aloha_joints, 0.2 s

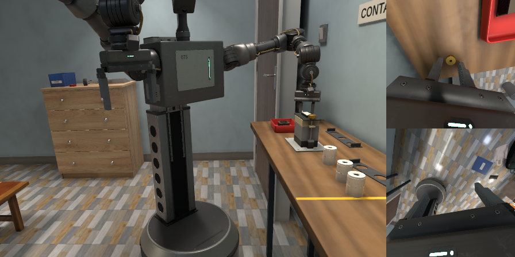R joints -22 136 20 106 -66 37 131, 448 -472 1064, 0 0 -100, 0 -100 0, 110. L joints 120 62 -133 118 -69 5 -107, 422 439 859, 0 0 -100, -93 -37 1, 38. Torso joints 658. Base. Camera 1037 -747 1160, -76 60 -27, 63 78 -5
[2.086, 1.078, -2.319, 2.053, -1.211, 0.086, -1.868, 0.34, -0.392, 2.372, 0.341, 1.846, -1.159, 0.643, 2.286, 1.00, 0.658, 0.000, 0.000, 0.000]

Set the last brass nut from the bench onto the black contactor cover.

[2.088, 1.080, -2.319, 2.059, -1.212, 0.077, -1.866, 0.34, -0.392, 2.373, 0.342, 1.847, -1.159, 0.643, 2.288, 1.00, 0.659, 0.000, 0.000, 0.000]
